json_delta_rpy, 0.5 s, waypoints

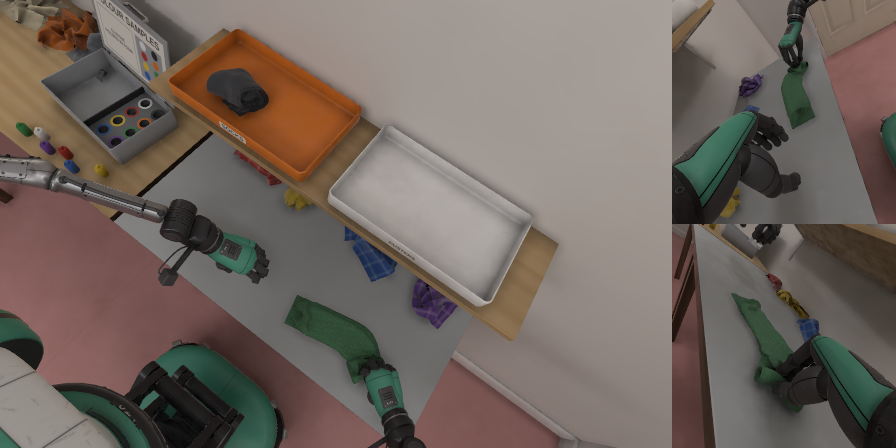R 442 -319 23, 22 26 -94, 59 73 35, 3, tips 15 35 126, 22 53 126, 3 53 127, -13 48 123, -27 49 109. L 433 57 142, -1 0 -100, -34 94 0, 49, tips 15 -15 124, 21 -79 126, 4 -79 126, -13 -80 122, -27 -82 109. Base. Camera 322 -179 978, 38 15 -91, 58 -81 11

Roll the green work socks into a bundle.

{"right": {"position": {"x": 1.6, "y": 3.9, "z": 7.3}, "rotation": {"roll": -6.6, "pitch": 5.8, "yaw": 1.5}, "grip": 0.00, "thumb": {"thumb_x": 6.6, "thumb_y": 48.2, "thumb_z": -28.6}, "index": {"index_x": -4.3, "index_y": -27.8, "index_z": -14.1}, "middle": {"middle_x": 1.6, "middle_y": -16.2, "middle_z": -8.5}, "ring": {"ring_x": 0.4, "ring_y": -1.8, "ring_z": -0.8}, "little": {"little_x": 0.1, "little_y": 0.0, "little_z": 0.0}}, "left": {"position": {"x": 0.6, "y": -0.4, "z": -0.2}, "grip": 0.52, "thumb": {"thumb_x": 0.1, "thumb_y": 0.3, "thumb_z": 0.0}, "index": {"index_x": 0.0, "index_y": -0.2, "index_z": 0.0}, "middle": {"middle_x": 0.0, "middle_y": -0.2, "middle_z": 0.0}, "ring": {"ring_x": 0.0, "ring_y": 0.2, "ring_z": 0.0}, "little": {"little_x": 0.1, "little_y": -0.1, "little_z": 0.1}}, "base": {"forward": 0.0, "left": -0.1, "turn_left": 0.0}}
